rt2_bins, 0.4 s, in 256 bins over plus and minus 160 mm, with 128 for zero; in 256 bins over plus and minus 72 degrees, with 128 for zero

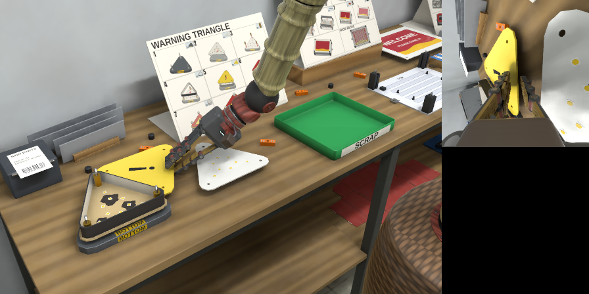R 682 220 38, 39 66 -64, -34 -54 -77, 22. Base. Camera -140 688 709, 67 -50 -55, -60 -80 -1

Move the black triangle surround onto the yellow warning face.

0 122 119 142 126 129 128 213 128 128 128
